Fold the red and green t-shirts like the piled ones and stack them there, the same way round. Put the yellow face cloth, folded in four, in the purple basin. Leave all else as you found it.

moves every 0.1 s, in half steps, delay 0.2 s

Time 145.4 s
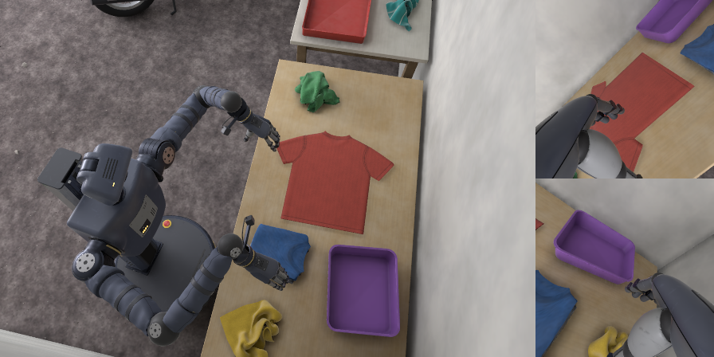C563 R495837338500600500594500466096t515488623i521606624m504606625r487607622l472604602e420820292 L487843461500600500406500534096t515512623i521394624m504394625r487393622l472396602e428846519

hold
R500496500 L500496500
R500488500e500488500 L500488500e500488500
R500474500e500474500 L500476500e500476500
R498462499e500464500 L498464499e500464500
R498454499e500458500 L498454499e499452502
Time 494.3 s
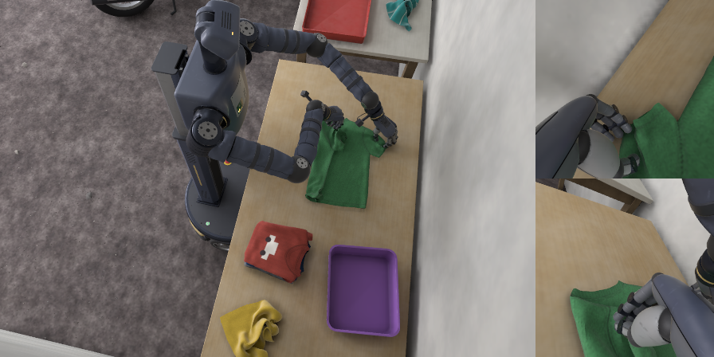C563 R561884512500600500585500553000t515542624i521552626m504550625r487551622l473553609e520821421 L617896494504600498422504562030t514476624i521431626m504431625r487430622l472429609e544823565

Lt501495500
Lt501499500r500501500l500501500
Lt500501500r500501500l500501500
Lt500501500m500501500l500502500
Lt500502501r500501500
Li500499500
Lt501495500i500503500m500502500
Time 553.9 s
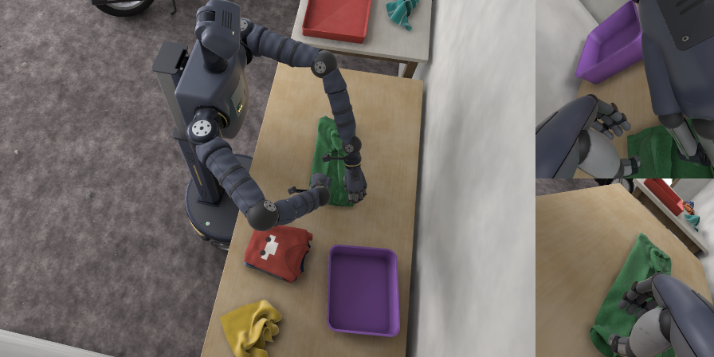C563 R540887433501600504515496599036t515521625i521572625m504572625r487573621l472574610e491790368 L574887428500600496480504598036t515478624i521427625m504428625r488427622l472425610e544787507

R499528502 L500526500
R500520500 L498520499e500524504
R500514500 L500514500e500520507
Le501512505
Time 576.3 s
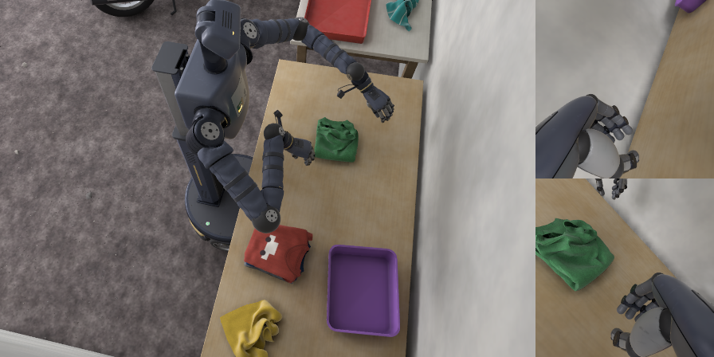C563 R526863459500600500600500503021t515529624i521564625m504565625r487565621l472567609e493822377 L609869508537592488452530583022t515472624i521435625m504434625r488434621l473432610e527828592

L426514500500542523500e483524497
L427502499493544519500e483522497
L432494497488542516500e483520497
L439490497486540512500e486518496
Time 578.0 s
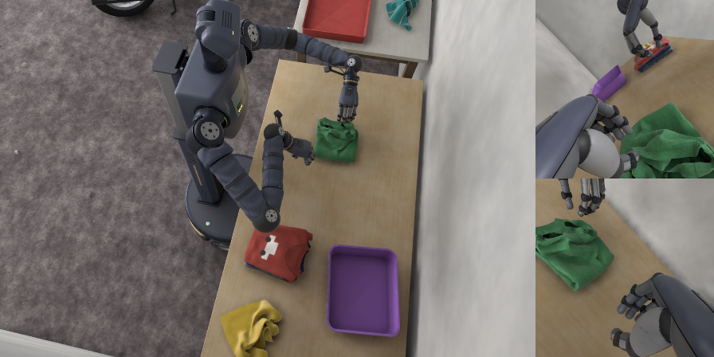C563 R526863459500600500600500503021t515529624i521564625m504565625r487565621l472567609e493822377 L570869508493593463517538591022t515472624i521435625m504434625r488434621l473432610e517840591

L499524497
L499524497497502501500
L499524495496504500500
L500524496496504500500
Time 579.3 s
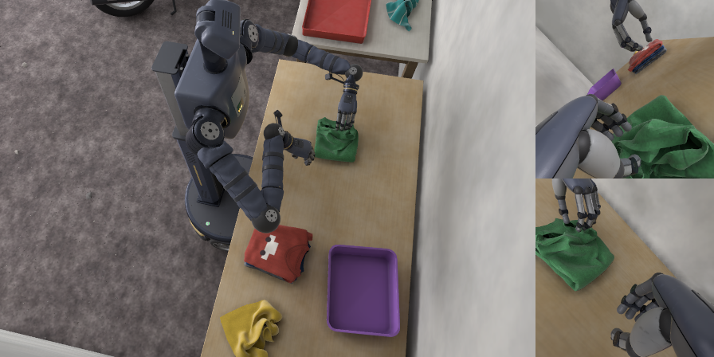C563 R526863459500600500600500503021t515529624i521564625m504565625r487565621l472567609e493822377 L570880507490591459521542588034t515478624i521429625m504429625r488429621l473426610e516845586

L498522499
L498522499
L497522501
L497522501
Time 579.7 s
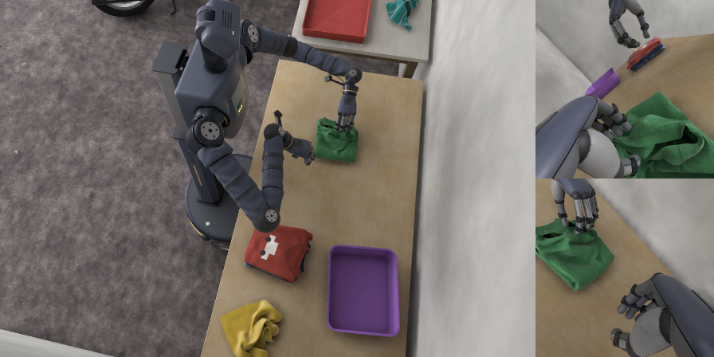C563 R526863459500600500600500503021t515529624i521564625m504565625r487565621l472567609e493822377 L570883506490591459521542588034t515478624i521429625m504428625r488429621l473426610e516845586

hold
hold
hold
L500500500
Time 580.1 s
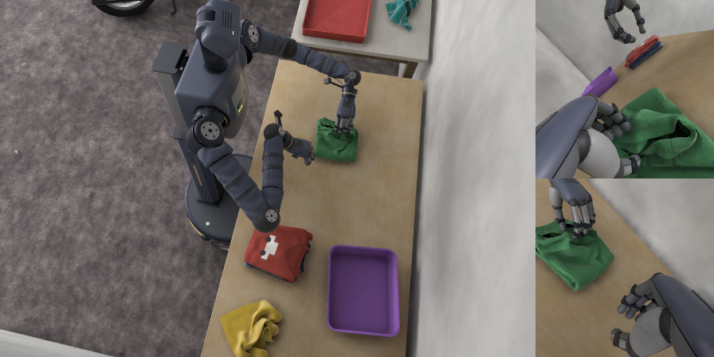C563 R526863459500600500600500503021t515529624i521564625m504565625r487565621l472567609e493822377 L569887507490591459521542588034t515478624i521429625m504428625r488429621l473426610e515847585

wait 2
L499500497t500495500i500505500m500504500r500504500l500504500
L500500496
L500500496i500505500m500504500r500504500l500504500
L499500495t500496500i500505500m500504500r500504500l500505500
L499500495i500505500m500504500r500504500l500505500
L499500495t500497500i500505500m500504500r500504500l500506500
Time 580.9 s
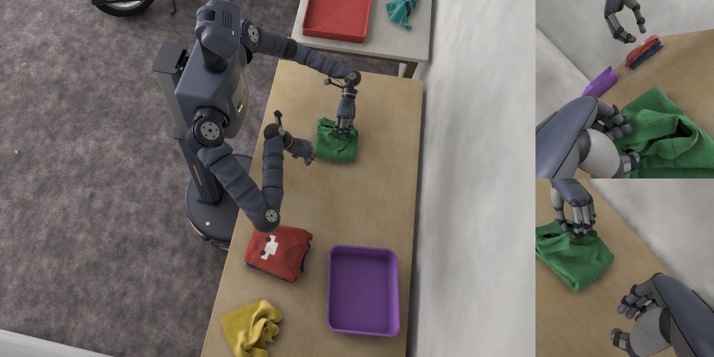C563 R526863459500600500600500503021t515529624i521564625m504565625r487565621l472567609e493822377 L570887506490591459521542588025t515473624i521434625m504432625r488432621l473430610e515847584

L499500495t500497500i500506500m500504500r500504500l500506500
L499500495499500502500t500496500i500506500m500504500r500504500l500506500
L500502496i500506500m500504500r500504500l500506500
L500502496t500496500i500506499m500505500r500504500l500506500
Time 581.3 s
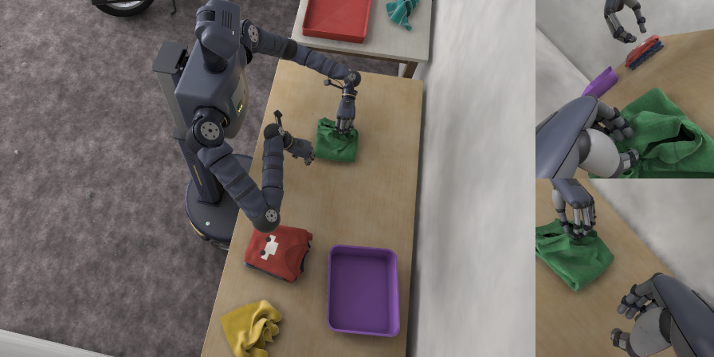C563 R526863459500600500600500503021t515529624i521564625m504565625r487565621l472567609e493822377 L569887505490591459521542588018t515470624i521439626m504437625r488437621l472436610e515847584

L499500495t500496500i500506499m500505500r500504500l500506500
L499500495t499496500i500505500m500505500r500505500l500506499
L499500495t499496500i500504500m500505500r500505500l500506499
L500500496t500496500i500505499m500505500r500505500
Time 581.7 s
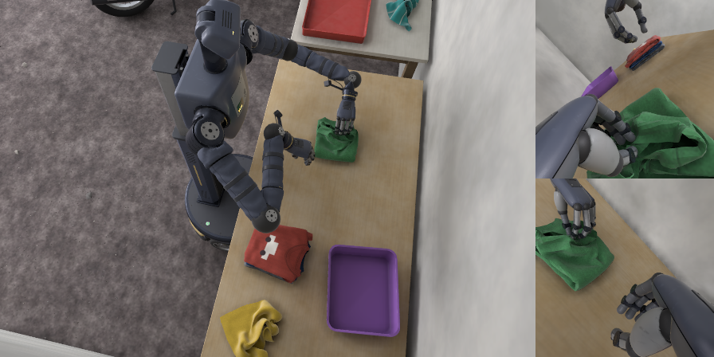C563 R526863459500600500600500503021t515529624i521564625m504565625r487565621l472567609e493822377 L569887504490590459521543588007t516466624i521446625m504442625r488442621l472444610e515848583

Lt500495500m500505500r500505500
Lt500494500m500505500r500505500l501501500
Lt500493500m500505500r500505500
Lt501492499
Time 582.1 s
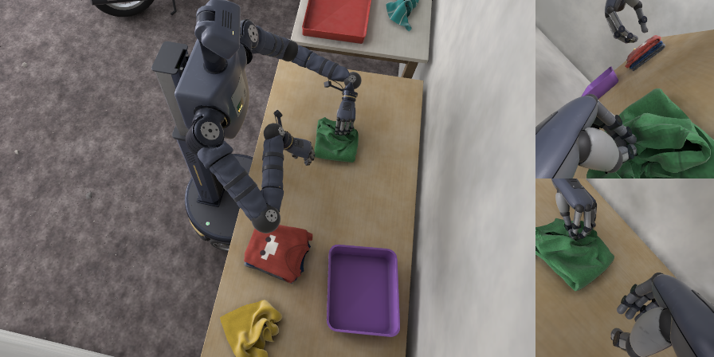C563 R526863459500600500600500503021t515529624i521564625m504565625r487565621l472567609e493822377 L569887503490590459521543588000t515463625i522450626m504449625r488448622l472450609e516848582

Lt501492499
Lt502484494i499508497m500504498
Lt504471486i498515493m501508495
L500500504t505463479i497520490m501511493
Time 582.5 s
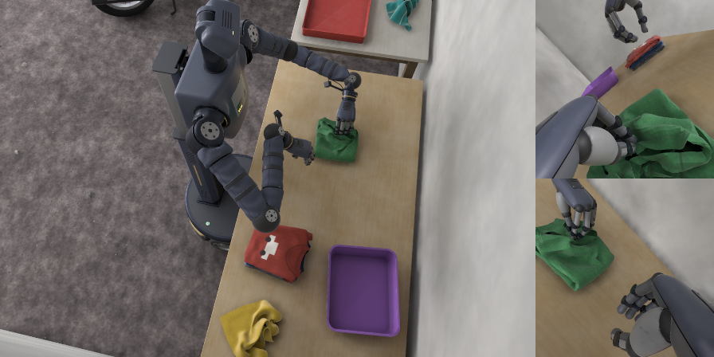C563 R526863459500600500600500503021t515529624i521564625m504565625r487565621l472567609e493822377 L569887503490590459521543588000t514459626i522451625m504452626r488453622l473451609e516848582

L501500510t506465481
L501500514i498521490
L501498514
L502498513501500498500
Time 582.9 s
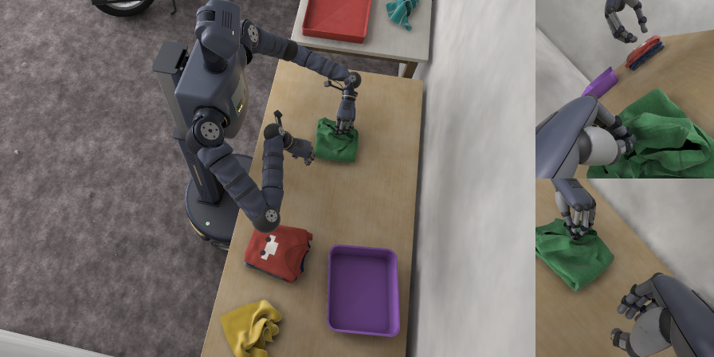C563 R526863459500600500600500503021t515529624i521564625m504565625r487565621l472567609e493822377 L569887503490591459521543588000t514454624i521450626m506451626r488453622l473451609e515848583

L500498512
L500498512
L503498511
L502500508
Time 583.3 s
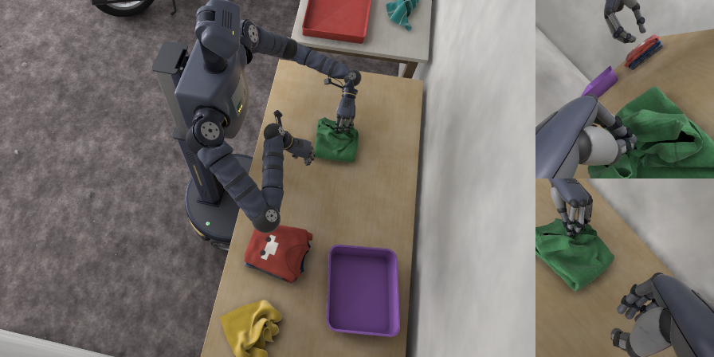C563 R526863459500600500600500503021t515529624i521564625m504565625r487565621l472567609e493822377 L570887507490591459521542588000t515455624i522450626m507451626r488453622l473451609e515847585

hold
hold
hold
hold
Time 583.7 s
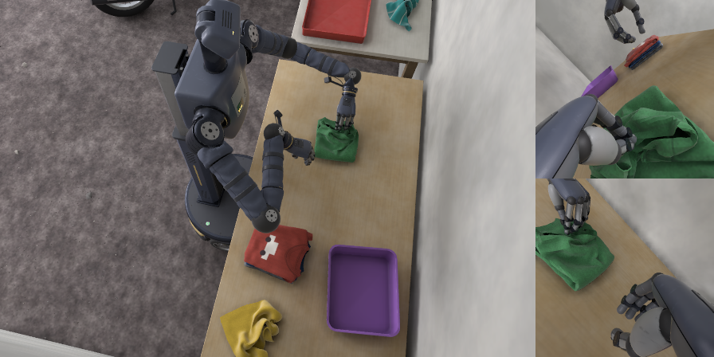C563 R526863459500600500600500503021t515529624i521564625m504565625r487565621l472567609e493822377 L570887508490591459521542588000t515455624i522450626m507451626r488453622l473451609e515847585

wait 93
L500498500t505468482
L500494500t503479489i498511494m497505496r499494501l498495501
L499492502t501503498i500495499m497492499r499487501l498486501
L501494503t500519500i500484500m498483499r499479500l499479501
L501496503t501520501i501483500m499483500r500482500l501484500
L500494500t501518502i499486501m500487501r501490499
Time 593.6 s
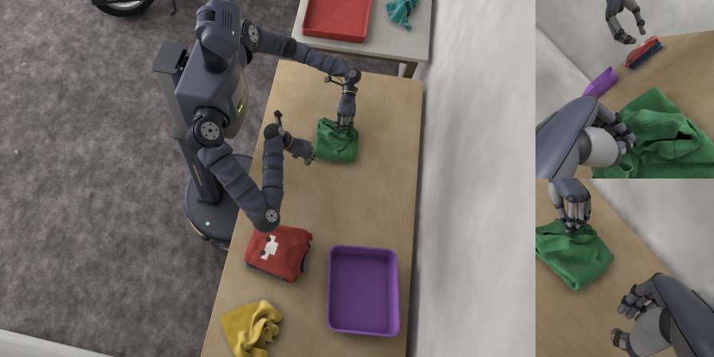C563 R526863459500600500600500503021t515529624i521564625m504565625r487565621l472567609e493822377 L570886509490591459521542588000t514455622i522447625m504447625r487445622l471442610e515846586

Lt500508501i499494500m500494500r501496499l501496499
L500498500
Lr500499500
hold
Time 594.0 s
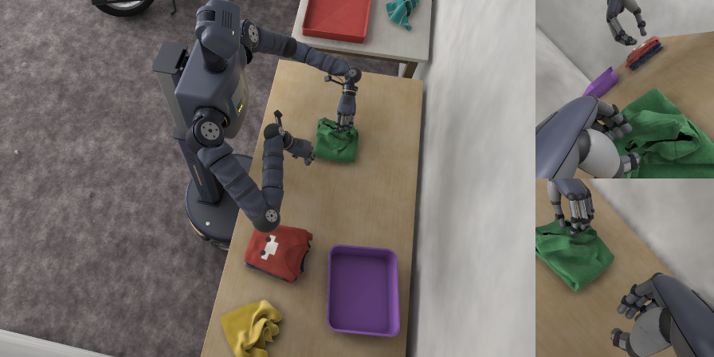C563 R526863459500600500600500503021t515529624i521564625m504565625r487565621l472567609e493822377 L570885509490591459521542588029t515475624i521431626m504431625r488431621l472429609e515846586

Rt500495500i500505500m500505500r500505500l500505500
R502502504500504500500 L500496500502498501500
R506504506502510501500 L501490503503498499500
R510506511502514501500 L501482503505500499500
R512506514501520503500 L501478503507500500500
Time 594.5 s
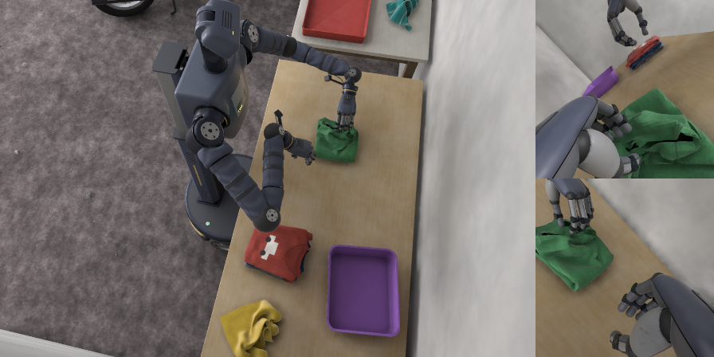C563 R526863459500600500600500501029t515525624i521568625m504569625r487569621l472571609e493823378 L570885509490591460520541589030t515476625i521431625m504431625r488430621l472428609e515846586

R516508516501524503500 L502476501510500499500
R518510517502528501500 L503476499511500497500
R516512516502530501500 L506474494511502497500
R516512516502530501500e521518540 L508478486513504498500
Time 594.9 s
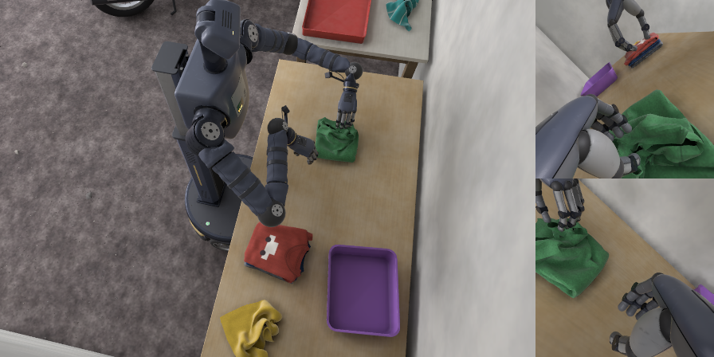C563 R529865462499600501599502488030t515524624i521569625m504570625r487570621l472572609e497826384 L570881509491593465521536591030t515476625i521431625m504431625r488430621l472428609e516844588

R517512515502528501500 L511480477512506500500
R515510514502528501500 L515482471512506500500
R515510514502530501500 L518484466514508499500
R515512514503530499500 L519484460514508499500
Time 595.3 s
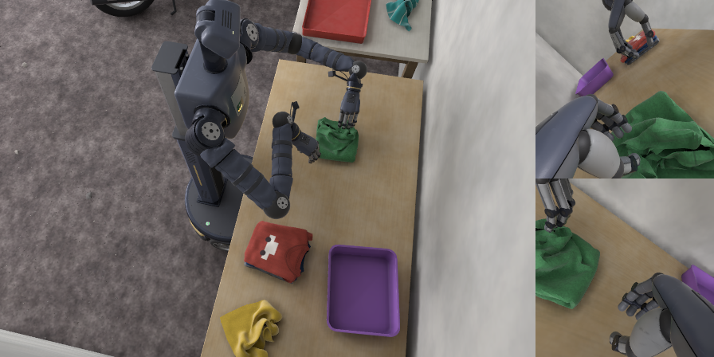C563 R533868466498600503593503464030t515524624i521569625m504570625r487570621l472572609e501831393 L572875506492596474524527593030t515476625i521431625m504431625r488430621l472428609e521841586

R514514515503528499500e518502532 L518486457514510499500
R517512515504528500500e532478528 L516488456514510499500
R519512516503530502500e535470527 L515492455515508497500
R519512516503530502500e529476529 L511498453517508498500
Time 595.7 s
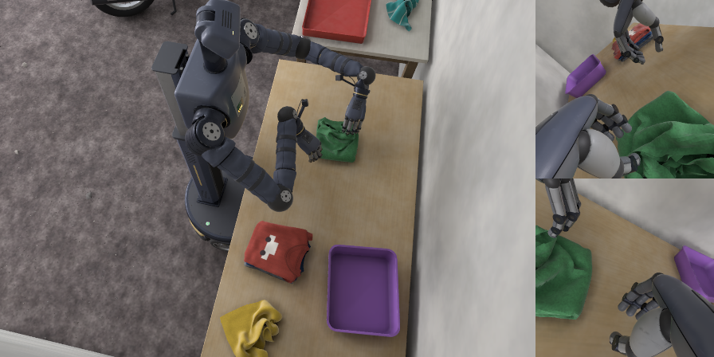C563 R536870469499600506583504444030t515524624i521569625m504570625r487570621l472572609e504834401 L576872498491599485531517594030t515476625i521431625m504431625r488430621l472428609e530838576

R519512518504528500500e522486529 L508502447517510498500
R521514519507528500500e515498534 L509506438520510498500
R525514521509528501500e510504531 L507510432521510496500
R526516520509530501500e511500532 L506514431519508495500
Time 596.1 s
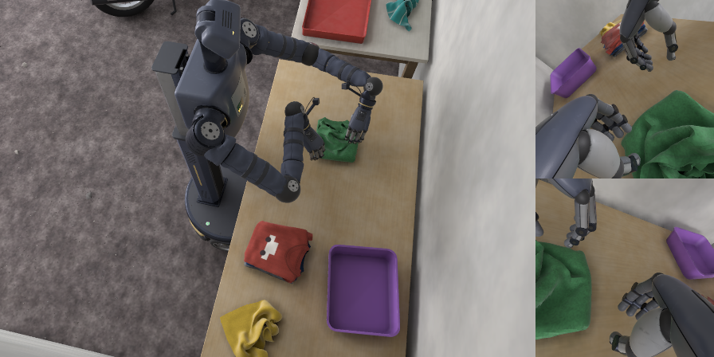C563 R540873472500600509570507429030t515524624i521569625m504570625r487570621l472572609e511829407 L578872489491600497537506593030t515476625i521431625m504431625r488430621l472428609e537834564

R520518517507530500500e513494529 L503520444516508496500
R515520514504528500500e512490523 L504522458514506496500
R507526509503524499500e509492519 L502526478
R501528503501520498500e503504515 L499530490
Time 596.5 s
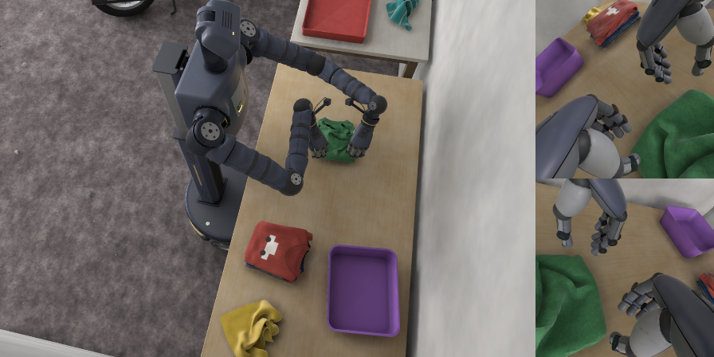C563 R546876477502599515553511416030t515524624i521569625m504570625r487570621l472572609e513829413 L580876476494599512543492590030t515476625i521431625m504431625r488430621l472428609e543830547

R499526502500516500500e496514511 L498532499501500498500
R500522500500510500500e495512509 L500526500
R498512499500506500500 L500516500
R498504499
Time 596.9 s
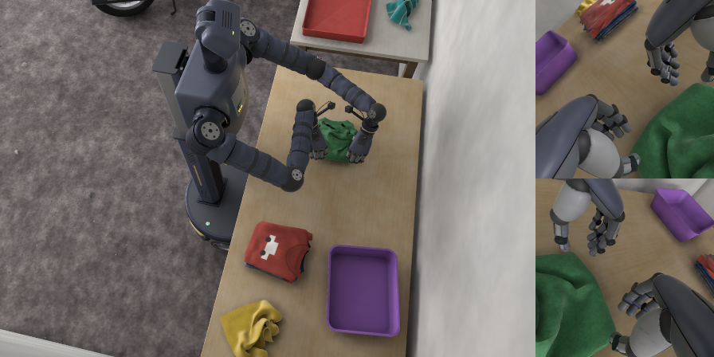C563 R547883478505599515538512408030t515524624i521569625m504570625r487570621l472572609e514830417 L580883473495599516544488589030t515476625i521431625m504431625r488430621l472428609e542831542

hold
hold
R500504500 L500502500
R503508499 L500508500
R503514499 L499516502
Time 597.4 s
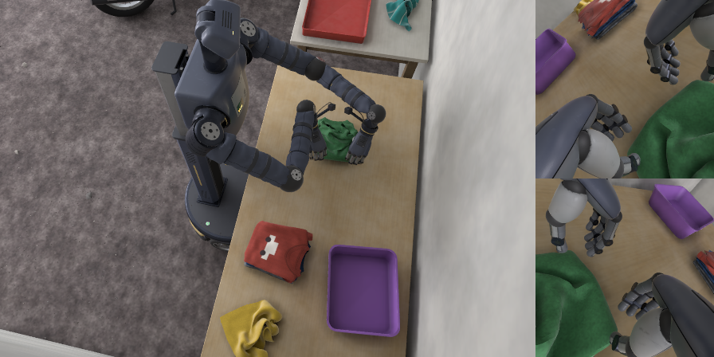C563 R546884478505599515536512408030t515524624i521569625m504570625r487570621l472572609e514831418 L580884473496599516544488589030t515476625i521431625m504431625r488430621l472428609e542831542

R502520501 L499520502
R502526501 L499524502498500499500
R503528499 L499528502
R503526499 L498526503
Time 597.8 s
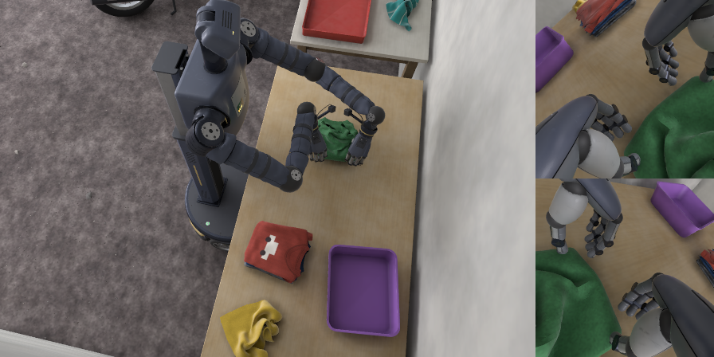C563 R547887478505599515536512408030t515524624i521569625m504570625r487570621l472572609e513832418 L580887473496599516544488589030t515476625i521431625m504431625r488430621l472428609e541832541

R503522499 L499522502
R500516500i500501500r500497500l500498500 L499516502
R500512500t500505500i500499500r500495500l500495500 L499512502
Rt501509499i500496500m500498500 L500506500
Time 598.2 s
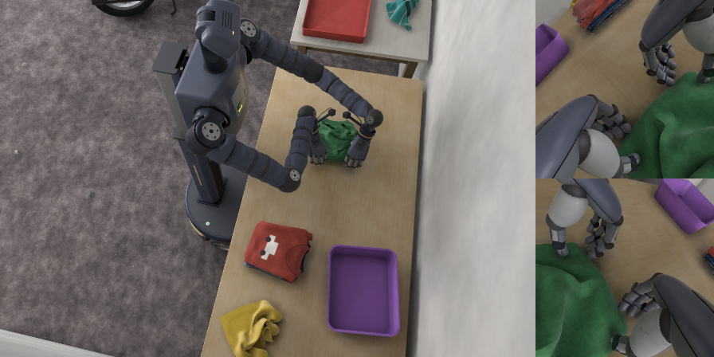C563 R548893478505599515536512408030t515524624i521569625m504570625r487570621l472572609e512834419 L580893474496599515544488589030t515476625i521431625m504431625r488430621l472428609e540834541

R500502500t501511498i500495499
Rt501507498m500497499r500498500l500498500
Rt500502500i500498500m500498500r500497500l500498500
Rt499498501i500500501l500498500
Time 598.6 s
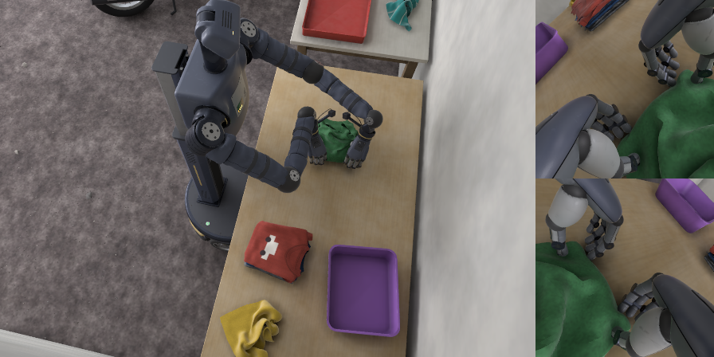C563 R548894478505599515536512408019t516533623i521565624m504568625r487565621l472567609e511835419 L580894474496599515544488589030t515476625i521431625m504431625r488430621l472428609e540835540

Rt499496502
Rr500498500l500498500
Rt500503499i500497499m500498500l500498500 Lt500494500i500505500m500505500r500505500l500505500
Rt501515495i500491498m500495499r500498500l500498500 L499502502
R499502502t503526489i500485495m500492497 L499504502i500505500m500505500r500505500l500505500
Rt503528487i499484494m500491497l500499500 Lt500495500i500506500m500505500r500505500l500505500
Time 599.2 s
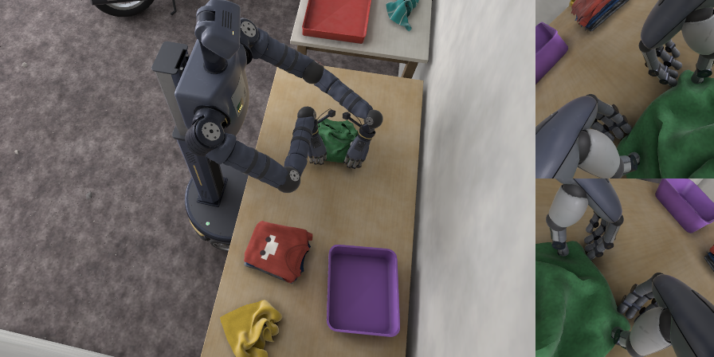C563 R548894478505599515536512408017t515532623i521564625m504565625r487561621l472563609e511835419 L580894474496599515544488589025t515473625i521433626m504433625r488432622l472430609e540835540

Rt503521490r500499500l500498500 L500502500t500495500i500506500m500505500r500505500l500505500
Ri499486495m501494499r500498500 L500502500t500495500i500506500m500505500r500505500l501505500
R500502500t503520490i500485494m501494498l501498500 L500504500t500494500i500507500m500505500r500505500l501505500
Rt503520490i500483494m500493498r500497500l501497500 Lt500493499i500507499m500505500r500505500l500505500
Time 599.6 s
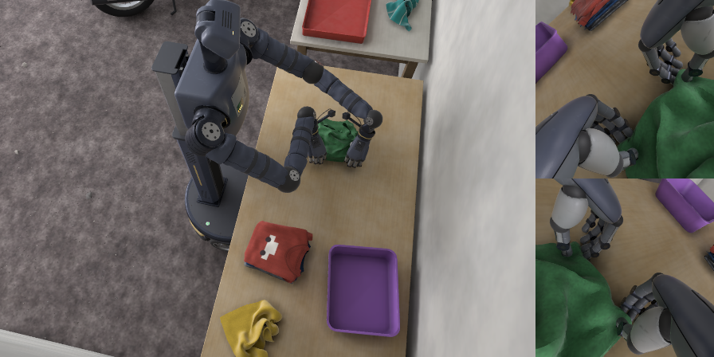C563 R548894478505599515536512408001t516544620i520560624m504560623r487560621l472562609e511835419 L580894474496599515544488589014t515468625i521439626m504439625r488439622l472437609e540835540

R500502500m500493498 Lt500493499i500508499m500505500r500505500l500505500
Rt503521490l500498500 L499504502t500492499i500508499m500506500r500505500l500505500
R502502501t503522489i499482493m501492497r500498500 Lt500497499m500506499r500505500l500505500
Rl500499500 Li500509498m500507499r500505500l500505500
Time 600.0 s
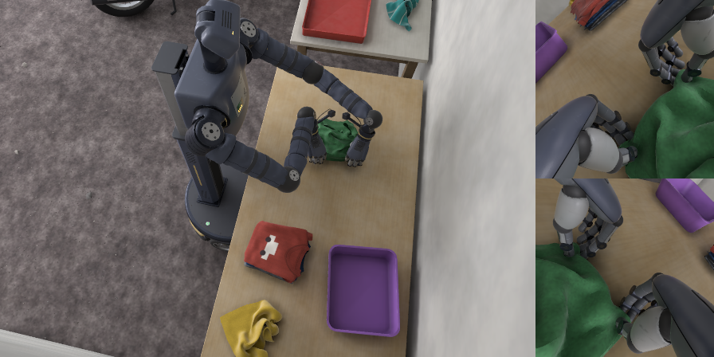C563 R548895478505599515536512408001t516544620i521560625m504559624r487557621l473558609e511835419 L580895474496599515544488589006t515466625i521444626m504444626r488445622l472443609e540835540

R500502500i498481493m500491497l500498500 Li500504499m500507499r500505500l500505500
R500504500i498481493 Lm500507499r500505500l500504500
Rr500499500 Lt501485496i499507497m500503498
Rt503523488i500480492m500491496l500499500 Lt502472490i498515494m500506496
